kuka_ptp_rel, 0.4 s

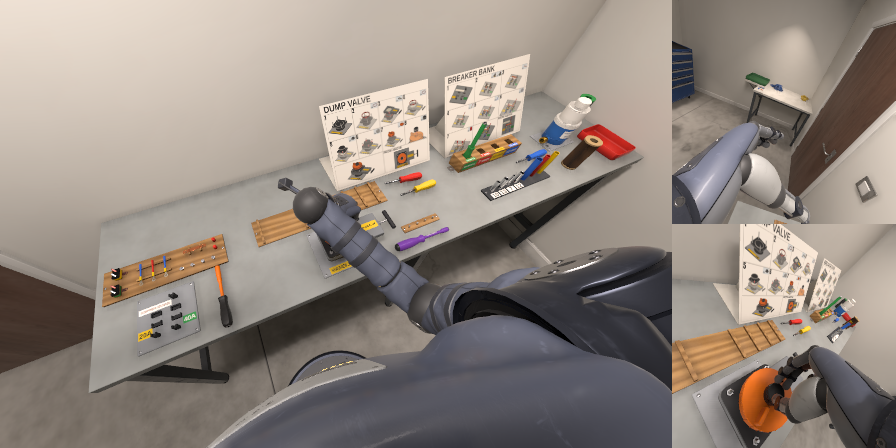R joints 14 6 -29 105 -28 -112 78, 476 -182 1014, 0 0 -100, 47 -88 0, 13, tips 15 33 124, 24 63 126, 7 60 125, -10 40 66, -21 39 60. L joints -1 139 22 138 -97 102 14, 399 404 1463, 74 40 -54, 48 -88 0, 96, tips 15 12 123, 21 -106 124, 4 -106 125, -13 -107 122, -28 -104 102. Torso joints 915. Base. Head -22 57. Camera 115 -26 1613, 50 -21 -84, -38 -92 0

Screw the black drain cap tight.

R: PTP_REL {A1 -4.00, A2 17.38, A3 -1.22, A4 10.34, A5 24.34, A6 23.64, A7 -26.45}
R: GRIP(13.1)
R: SET_index({index_x 0.4, index_y -2.2, index_z -1.0})
L: PTP_REL {A1 -0.31, A2 -0.09, A3 -0.23, A4 -0.24, A5 -0.36, A6 -0.19, A7 -0.07}
